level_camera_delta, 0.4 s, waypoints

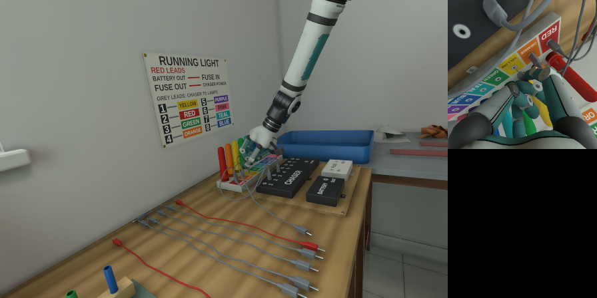R 54 248 736, -56 81 17, -68 -57 46, 18, tips 0 29 99, 17 -3 146, 6 -9 116, -5 -10 115, -6 0 140. Base. Camera 319, -3 24 97, 99 13 0

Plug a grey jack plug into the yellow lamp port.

R496504505500500500501t500499501i492501496m489498490r511499490l508500495 B500500500
